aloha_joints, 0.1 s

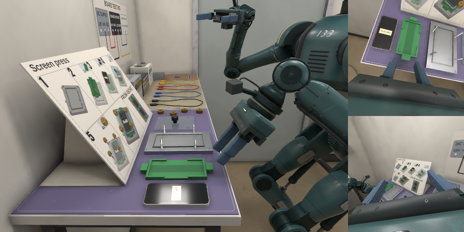R joints 57 34 -16 137 -126 75 22, 438 -96 343, 76 65 -7, 65 -75 13, 110. L joints 17 50 -2 127 -135 94 29, 464 334 48, 61 1 -80, 0 -100 -1, 44. Torso joints 278. Base. Camera 543 748 304, 5 -93 -37, -100 -4 -4
[0.294, 0.881, -0.040, 2.223, -2.357, 1.635, 0.504, 0.40, 1.001, 0.588, -0.287, 2.383, -2.203, 1.305, 0.376, 1.00, 0.278, 0.000, 0.000, 0.000]

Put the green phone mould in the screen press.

[0.302, 0.859, -0.086, 2.168, -2.397, 1.587, 0.485, 0.40, 1.001, 0.588, -0.287, 2.383, -2.203, 1.305, 0.376, 1.00, 0.278, 0.000, 0.000, 0.000]
